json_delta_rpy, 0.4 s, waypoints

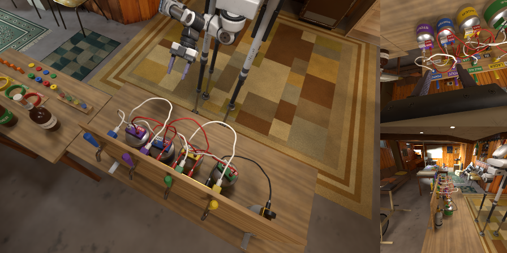R 650 -95 451, 74 0 -67, -1 100 -1, 61. Base. Camera 1172 204 1085, -44 -17 -88, -45 89 5

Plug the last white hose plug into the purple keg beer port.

{"done": true}
